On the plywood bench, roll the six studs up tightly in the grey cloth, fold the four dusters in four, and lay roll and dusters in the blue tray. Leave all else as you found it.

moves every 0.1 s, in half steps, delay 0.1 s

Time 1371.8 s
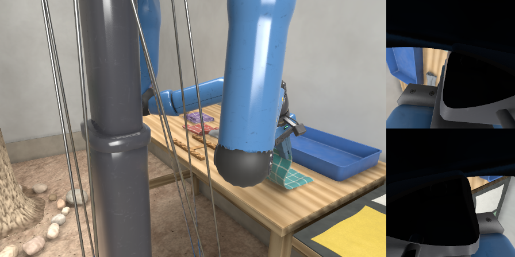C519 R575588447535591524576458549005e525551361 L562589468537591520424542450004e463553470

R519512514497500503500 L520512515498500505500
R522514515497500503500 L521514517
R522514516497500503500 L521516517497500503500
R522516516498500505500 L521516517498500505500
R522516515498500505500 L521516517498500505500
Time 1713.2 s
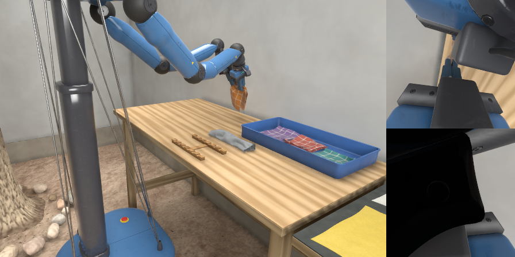C519 R573574633523589538579460546006e506542554 L563570647545589506426541447003e466541617

B500435499
B500435500
B500436501
B501437500
B501439499
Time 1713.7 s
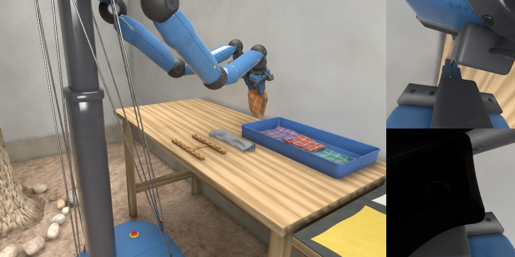C519 R592574602523589539579460546006e526542524 L583570616544589506426541447003e485541587

B500443499
B500447500
B500451500
B500457500
B500464500
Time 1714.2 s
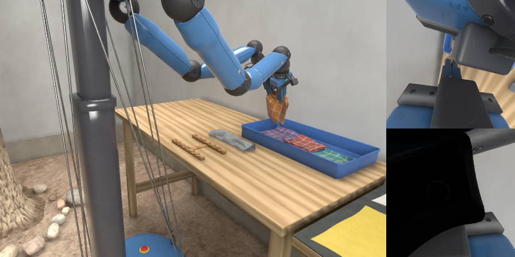C519 R610574576523589539579460546006e543542497 L601570590544589506426541447003e502541561

B500471500
B500478500
B500485500
B501493500
hold
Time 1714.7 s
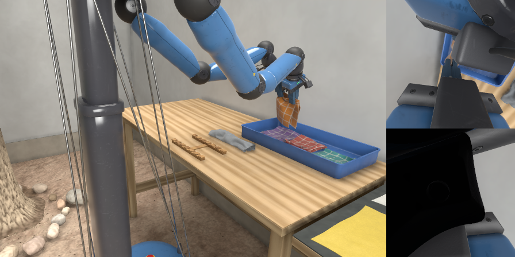C519 R618574563523589539579460546006e551542485 L609570577544589506425541447003e510541549

hold
hold
hold
hold
hold
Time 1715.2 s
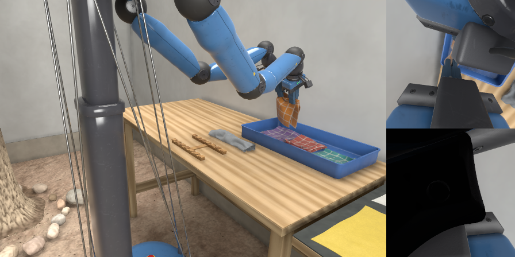C519 R618574564523589538579460546006e551542485 L609570578545589506426541447003e510541549

hold
hold
hold
hold
hold
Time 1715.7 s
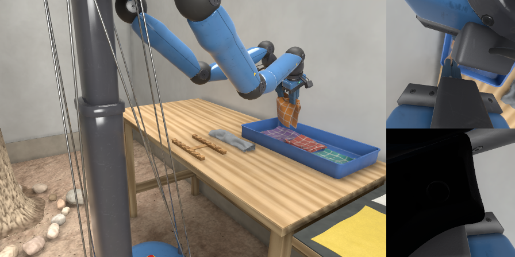C519 R618574564523589538579460546006e551542485 L609570578544589506426541447003e511541549

hold
hold
R507502506502496499500 L503502503502496499500
R514504511503492497500 L508504508503490497500
R517506514502488495500 L511506510502488495500
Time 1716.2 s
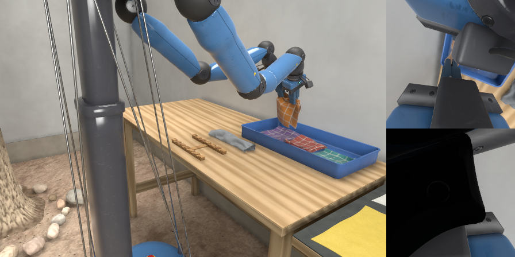C519 R618575564523589539578459547006e551541485 L609570578545589507426541446003e511541549

R520508515502486495500 L514508511504486494500
R521510519505484496500 L515510513504482494500
R521512519507484495500 L515512513505482496500
R521512519507484495500 L515512513507482495500
R521514517505484496500 L514514511507484495500
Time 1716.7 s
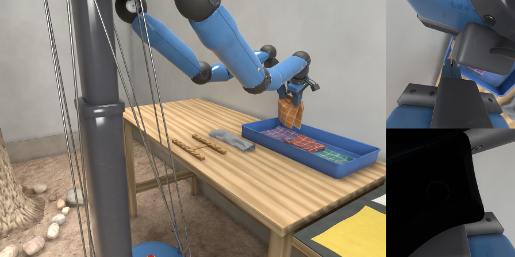C519 R624577569521587545569454555006e555537486 L613573581547587517437546437003e511540547

R518512516505486496500 L513514510505486496500
R515514515505488496500 L510514509505488496500
R511516510503492497500 L508516508503490497500
R507514506501496497500 L502516505501494497500
R500514500 L498514501
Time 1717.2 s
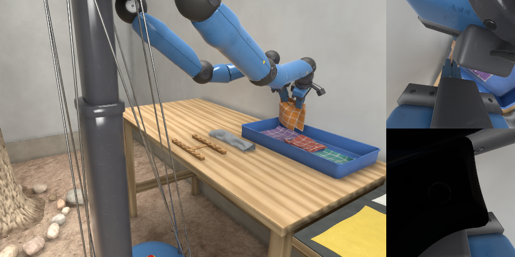C519 R629582573518584551561450562006e560530488 L616577584547584526447551432003e513539546

R495516498502500499500 L495518498
R491518495502502499500 L494518496500502500500
R490518493500504500500 L491518495500504500500
R488516492500504500500 L489516494
R488516492500504500500 L489516494500504500500
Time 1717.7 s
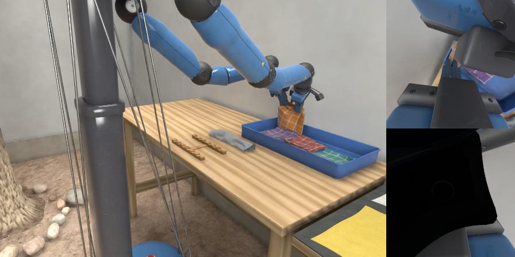C519 R628587573519584551561449561006e559533488 L615582584548584526447551432003e511541546

R487514490500504500500 L490512493500504500500
R487512490500504500500 L489510494500504500500
R484512489498504501500 L485512491500506500500
R484510488498504501500 L485510491500506500500
R484508489500506500500 L485508491498504501500
